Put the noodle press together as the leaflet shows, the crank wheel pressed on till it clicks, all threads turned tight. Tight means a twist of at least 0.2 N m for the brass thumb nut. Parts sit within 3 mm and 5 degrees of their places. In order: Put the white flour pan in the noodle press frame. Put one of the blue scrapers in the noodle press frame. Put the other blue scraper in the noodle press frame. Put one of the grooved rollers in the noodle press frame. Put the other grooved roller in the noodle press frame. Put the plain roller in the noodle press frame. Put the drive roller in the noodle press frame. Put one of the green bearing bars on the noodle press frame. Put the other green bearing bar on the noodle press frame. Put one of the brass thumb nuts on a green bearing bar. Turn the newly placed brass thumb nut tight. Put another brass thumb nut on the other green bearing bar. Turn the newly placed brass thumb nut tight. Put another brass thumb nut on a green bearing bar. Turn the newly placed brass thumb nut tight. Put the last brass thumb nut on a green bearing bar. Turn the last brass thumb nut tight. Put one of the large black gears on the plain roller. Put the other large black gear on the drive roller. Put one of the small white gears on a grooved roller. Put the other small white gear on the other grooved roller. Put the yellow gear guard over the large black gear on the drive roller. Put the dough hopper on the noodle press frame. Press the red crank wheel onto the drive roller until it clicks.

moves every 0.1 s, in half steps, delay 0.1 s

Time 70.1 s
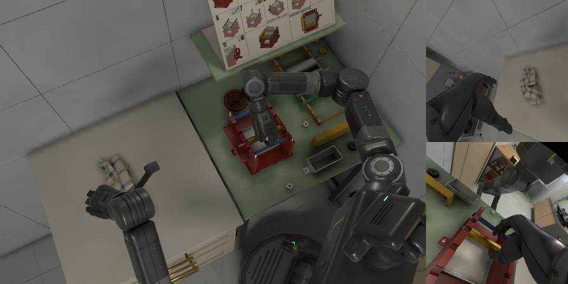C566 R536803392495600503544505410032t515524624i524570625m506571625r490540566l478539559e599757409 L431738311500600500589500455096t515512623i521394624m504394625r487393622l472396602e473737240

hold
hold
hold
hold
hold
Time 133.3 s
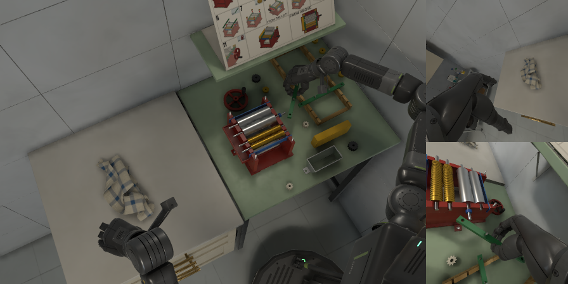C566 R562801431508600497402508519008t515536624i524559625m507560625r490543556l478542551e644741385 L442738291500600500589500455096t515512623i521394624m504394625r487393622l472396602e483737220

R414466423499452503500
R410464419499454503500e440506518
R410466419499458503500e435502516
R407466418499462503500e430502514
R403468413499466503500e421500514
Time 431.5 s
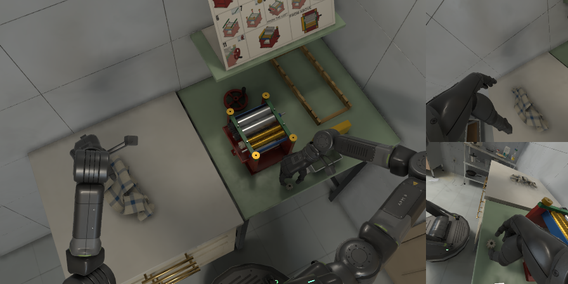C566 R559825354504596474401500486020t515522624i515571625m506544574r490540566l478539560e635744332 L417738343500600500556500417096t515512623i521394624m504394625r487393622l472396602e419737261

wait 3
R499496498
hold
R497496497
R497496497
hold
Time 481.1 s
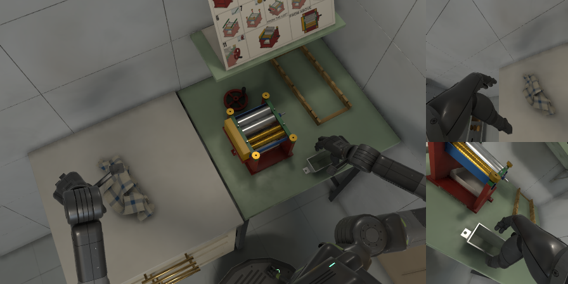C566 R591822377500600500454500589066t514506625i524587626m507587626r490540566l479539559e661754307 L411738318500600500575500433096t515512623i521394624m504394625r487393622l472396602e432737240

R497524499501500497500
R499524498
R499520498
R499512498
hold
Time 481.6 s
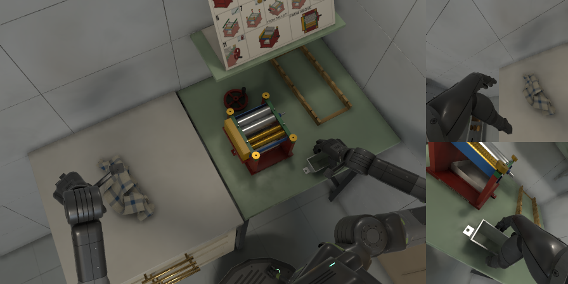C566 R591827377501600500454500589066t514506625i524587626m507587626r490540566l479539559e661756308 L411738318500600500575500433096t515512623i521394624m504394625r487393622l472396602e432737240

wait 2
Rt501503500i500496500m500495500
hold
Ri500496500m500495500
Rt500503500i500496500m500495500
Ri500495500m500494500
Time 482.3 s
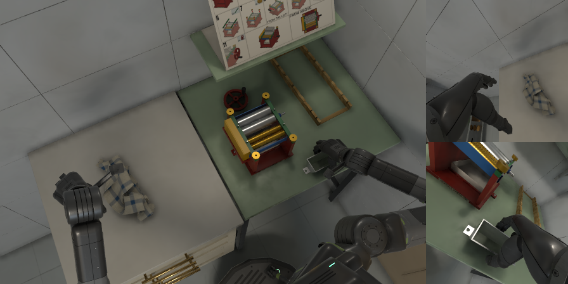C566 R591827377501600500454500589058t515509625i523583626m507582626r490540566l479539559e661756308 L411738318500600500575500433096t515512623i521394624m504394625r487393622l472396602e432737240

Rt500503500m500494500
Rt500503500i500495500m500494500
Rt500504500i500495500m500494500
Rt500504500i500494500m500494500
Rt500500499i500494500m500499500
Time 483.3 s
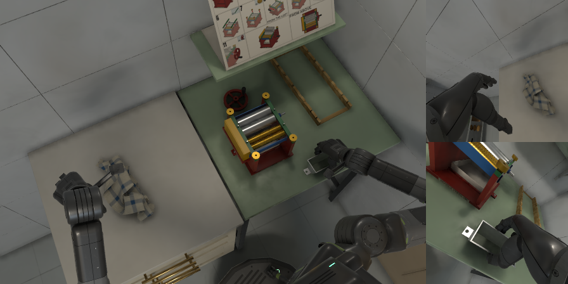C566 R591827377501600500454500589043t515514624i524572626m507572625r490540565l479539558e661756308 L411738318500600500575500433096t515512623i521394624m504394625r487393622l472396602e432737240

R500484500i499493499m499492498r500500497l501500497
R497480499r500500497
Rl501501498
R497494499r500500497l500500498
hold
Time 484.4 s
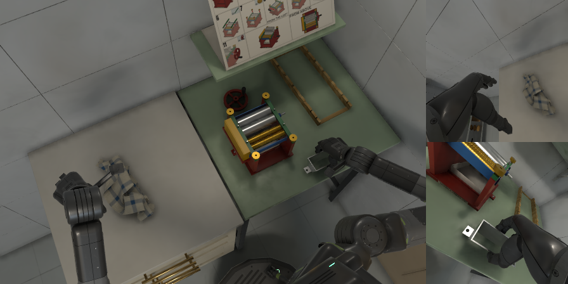C566 R591824377501600500454500589041t515515624i524572626m506571626r490541557l479540552e661755308 L411738318500600500575500434096t515512623i521394624m504394625r487393622l472396602e432737240

R460390514500500500500r500501499l500501499e494478537
R445380523501500502500e485482558
R434386530e478488576
R429400532e467486592
R425410534e460484597
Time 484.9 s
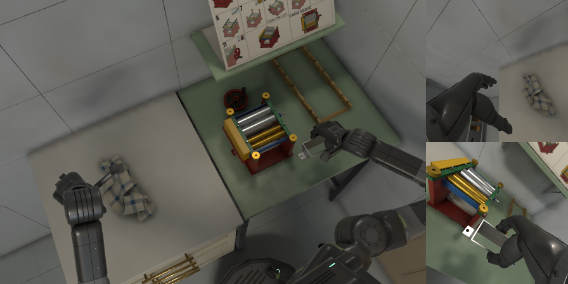C566 R581798382500600501454499589041t515515624i524571626m506571626r490542556l478542551e659750318 L411737318500600500575500433096t515512623i521394624m504394625r487393622l472396602e432737240

R416418537e447476607
R406422544503500501500
R396438548
R388454553
R384482555502500499500
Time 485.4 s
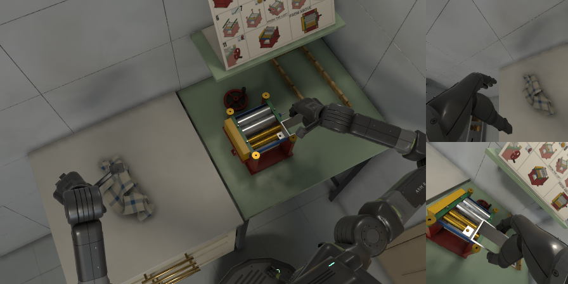C566 R559779392499600501454499589041t515515624i524571626m506571626r490542556l478542551e645743344 L410738319500600500575500433096t515512623i521394624m504394625r487393622l472396602e432737240

R384506555
R393540549504500500500
R409562542e416482548
R440568527t499513498i499493498r499501499
R469554513
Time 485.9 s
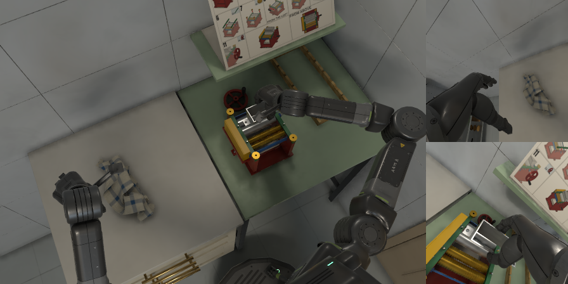C566 R530785407500600502454498589041t515515624i523571626m506571626r490542556l478542551e618735365 L410738319500600500575500433096t515512623i521394624m504394625r487393622l472396602e432737240

R490536502
hold
hold
hold
hold
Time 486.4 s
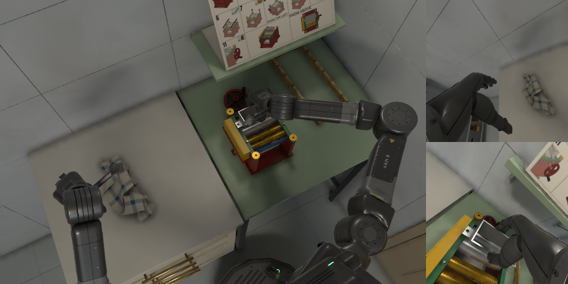C566 R528791408500600503454497589041t514515624i523571625m506571626r490543556l478542551e616736366 L410738319500600500575500434096t515512623i521394624m504394625r487393622l472396602e432737240

Rt501513499
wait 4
R501496497
hold
hold
R500496496
hold
hold
R500496496502502499500
R502498495504502498500
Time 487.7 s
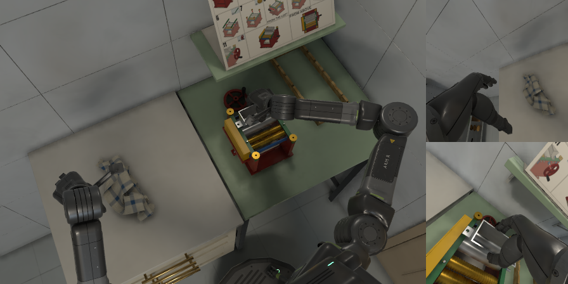C566 R528791408500600503454497589041t514515624i523571625m506571626r490543556l478542551e617736366 L410738319500600500575500433096t515512623i521394624m504394625r487393622l472396602e432737240

R501506493
R500512496
R501514497
R499514498
hold
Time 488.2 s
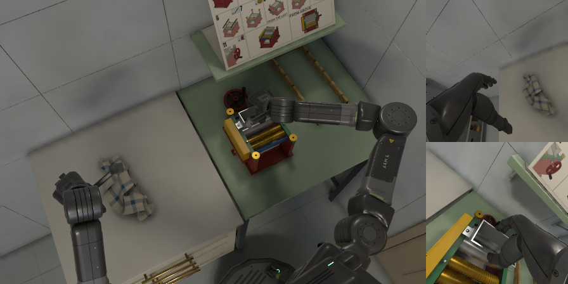C566 R528793408500600505455496589041t514515624i523571625m506571626r490543556l478542551e616736366 L410738319500600500575500433096t515512623i521394624m504394625r487393622l472396602e432737240

R498502496
Rt502514499
hold
hold
hold
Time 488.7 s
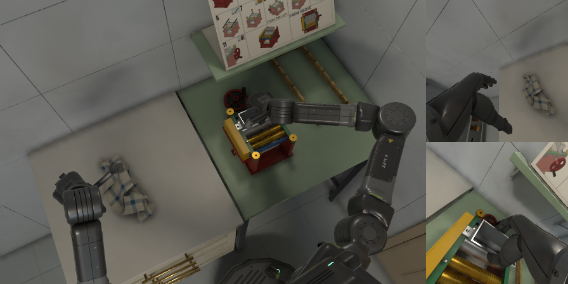C566 R528795407500600504455496589041t515515624i523571625m506571626r490543556l478542551e616737366 L410738319500600500575500433096t515512623i521394624m504394625r487393622l472396602e432737240

hold
R501498497t501509499i500495499m500494498
Rt500502500i500499500m500499500
Rt500499500i500501500m500501500
Rt500499500i500502500m500502500
Rt500498500i500502500m500502500
Rt500498500i500502500m500502500
Rt500494500i500508500m500509500r500499502l500499501
Rt500491500i500513500m500514500r501496503l501498505
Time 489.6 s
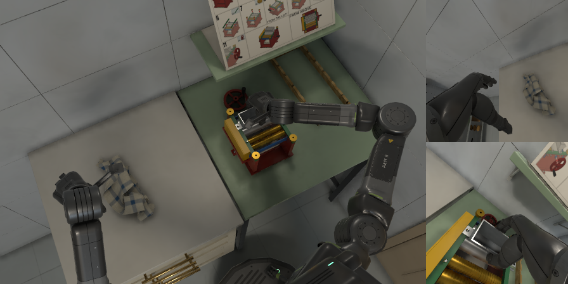C566 R528795407500600504455496589048t515512624i523575625m506575626r490543556l478542551e616737366 L410738319500600500575500433096t515512623i521394624m504394625r487393622l472396602e432737240

Rt500494500r500498506l500499504
Rt500498500r500499504l501498504
Rt500501500r500500503l501499504
Rr500500502l501499504
Rr500500502
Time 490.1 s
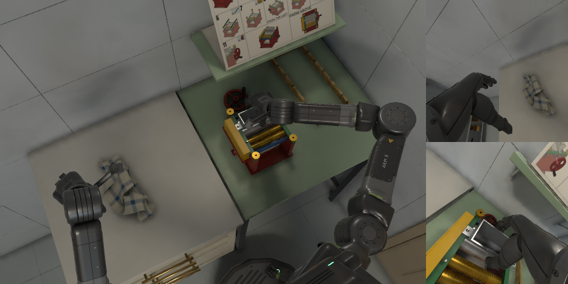C566 R528795407500600504455496589067t515506624i523587625m506588626r490540562l479539557e616737366 L410738319500600500575500433096t515512623i521394624m504394625r487393622l472396602e432737240

Rr500500502
Rr500500502l500500501
Rr500500502
Rr500500502
hold
R500486496
R500474496
R500466496
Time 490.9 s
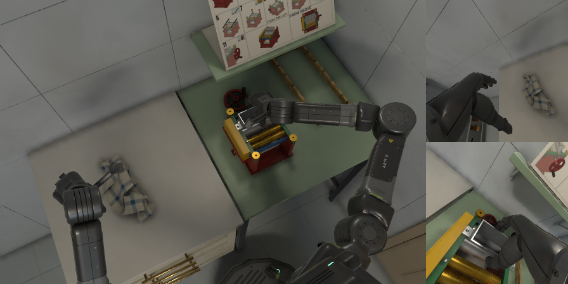C566 R528793407500600505455496589066t515506625i523587625m506588626r490540566l478539560e616736366 L410738319500600500575500433096t515512623i521394624m504394625r487393622l472396602e432737240

R500466496
R500474496
hold
hold
hold
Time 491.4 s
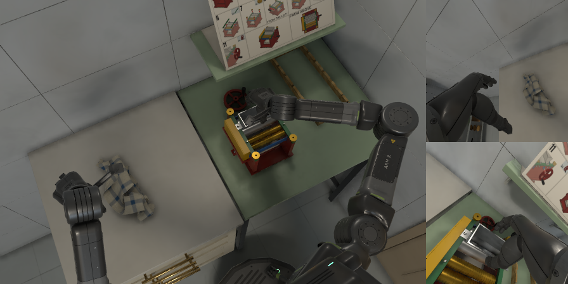C566 R528789407500600505455496589066t515506624i523587625m506588626r490540566l478539560e617736366 L410738319500600500575500434096t515512623i521394624m504394625r487393622l472396602e432737240

hold
Re499508503
Re499516503
hold
hold
hold
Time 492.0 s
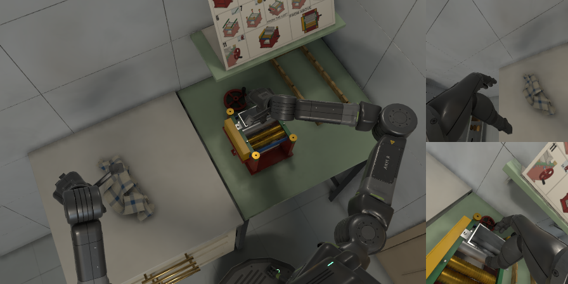C566 R528789407500600504455496589066t515506625i523587625m506588626r490540566l478539560e617738366 L410738319500600500575500433096t515512623i521394624m504394625r487393622l472396602e432737240

hold
hold
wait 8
Re492604497
Re476668490 Le500498500
hold
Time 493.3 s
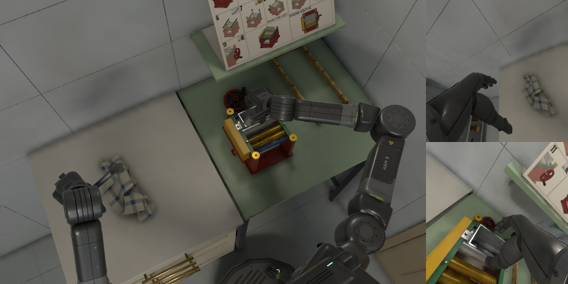C566 R526790406501600505453496588066t515506625i523587625m506588626r490540566l478539560e615744366 L410739319500600499575499434096t515512623i521394624m504394625r487393622l472396602e432738240

hold
Rm500499500
hold
Rt500502500i500497500m500497500
Rt500508500i500492500m500492500
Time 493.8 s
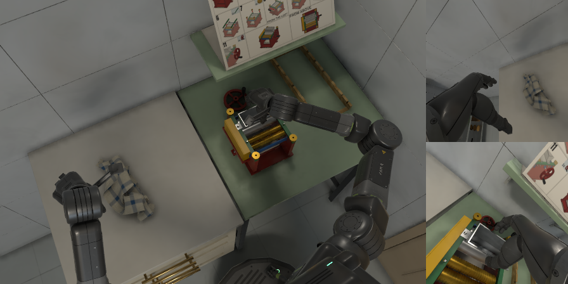C566 R528789407500600504455496589065t515506625i523586625m506587626r490540566l478539560e614759364 L410738319500600500575500433096t515512623i521394624m504394625r487393622l472396602e432737240

Rt500511500i500488500m500488500
Rt500511500i500488500m500487500
Rt500510500i500490500m500493500
Rt500509500i500495500m500499499
Rt500500499i500500499m500497499
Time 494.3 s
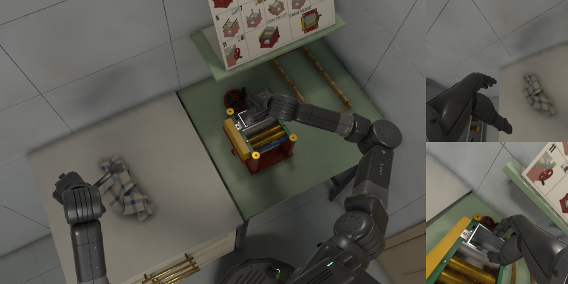C566 R528788407500600505455496589040t515518625i523571625m506575626r490540566l478539560e614759364 L410738319500600500575500434096t515512623i521394624m504394625r487393622l472396602e432737240

Rt501504498i500499499m500495498r500501498l500501498
R500498500500500500500t501506499i500498500m500495499r500500497l501500497
R499498498t501507499i500497500m500496499r500500497l501501497
Rt501508499m500497499r500500497l501501497
Rt500508498i500498499r500500497
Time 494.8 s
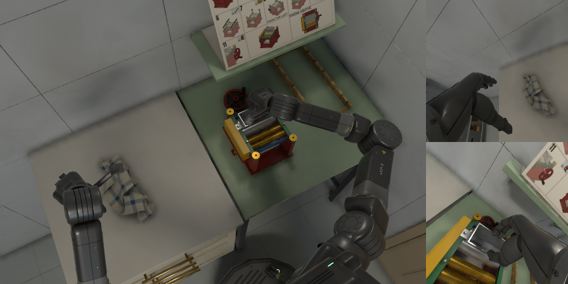C566 R528788407501600504455497589033t515520624i523568625m506569624r490540563l479540556e614759364 L410738319500600500575500433096t515512623i521394624m504394625r487393622l472396602e432737240

Rt501508499r500500497l500500498
Rr500500497l500500498
Rl500500498
Rr500501497l500501498
Rl500501498
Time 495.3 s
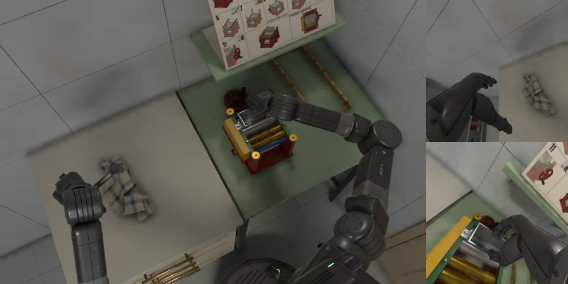C566 R528788407501600504455497589031t515522624i523567624m506568623r490540559l479540553e614759364 L410738318500600500575500433096t515512623i521394624m504394625r487393622l472396602e432737240

hold
Rr499501499l500501499
hold
Rr500501499
Rr500502499
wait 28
R498498501
R496494506504502500500
R495490513507502501500
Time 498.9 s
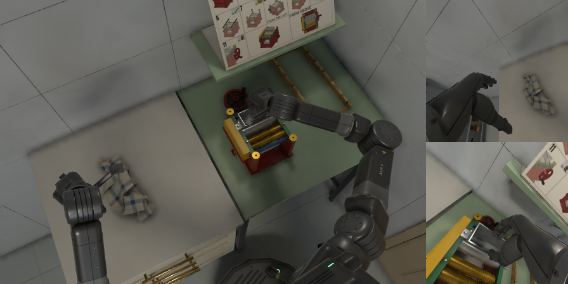C566 R528788407501600504455497589031t515522624i523567624m506568623r490543556l478542551e614759364 L410738318500600500575500433096t515512623i521394624m504394625r487393622l472396602e432737240

R494488518509504501500
R495486519509504501500
R493488520509504501500
R493492525509502501500
R486510549517504499500
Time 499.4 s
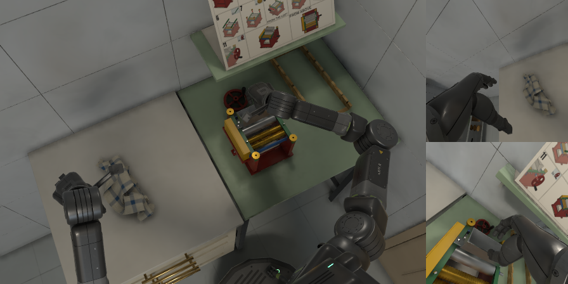C566 R527785411501600510458491590032t516520624i523567624m506568623r490543556l478542551e611759365 L410738318500600500575500434096t515512623i521394624m504394625r487393622l472396602e432737240

R480528578523504499500
R477564590519498494500
R477604594511490491500
R472644609505482487500
R501508513499502503500
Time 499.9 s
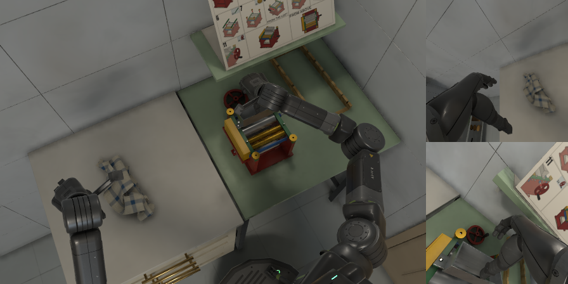C566 R522790424506599516455488589050t516502625i523567624m506568623r490543556l478542551e602763367 L411737315500600501575501434096t515512623i521394624m504394625r487393622l472396602e432737240

R513442475504508509500t503529500i500502501m500501501
Rt501529500i500503501m500503501r500499502l501499501
Rt501519499r500499503l501499502 L500496496
Rt500508499i500498500m500498500
Rt500506499i500496499m500496499
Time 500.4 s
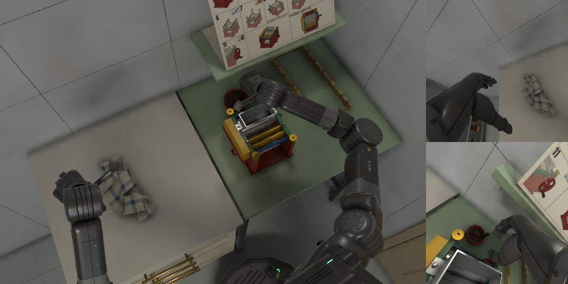C566 R522787424503599515457488590031t515523624i523569625m506569624r490542558l479541553e603763367 L410738319500600499575500434096t515512623i521394624m504394625r487393622l472396602e432737240

Rt500498501i500501501m500501501r500498505l500499504
R501496497t500497501i500502501m500502501r500498507l500498507
Rt500503500i500499500m500499500r500499505l500499505
Rt500501500i500501500m500500501r500500502l500499502
Ri500501500m500501500r500500501l500500501
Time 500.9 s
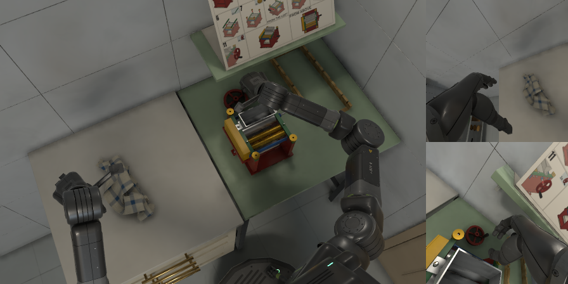C566 R523787424503599516457486589028t515525624i523568625m506568625r490540565l478539559e604763367 L410738319500600500575500434096t515512623i521394624m504394625r487393622l472396602e432737240

Rr500500501
hold
hold
hold
hold
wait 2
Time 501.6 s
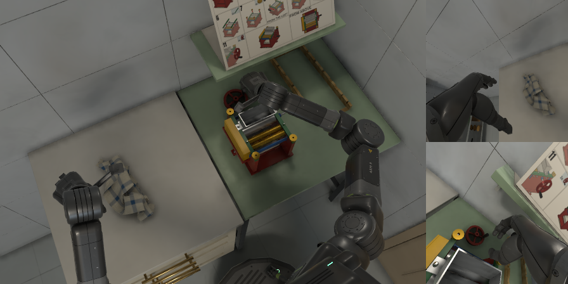C566 R523787424503599516457486589030t515524624i523569625m506570625r490540566l478539560e604763367 L410738319500600500575500434096t515512623i521394624m504394625r487393622l472396602e432737240

R505486487507498501500
R510474476512496504500
R514464470519492505500
R514466470519490505500
R505490485518486501500
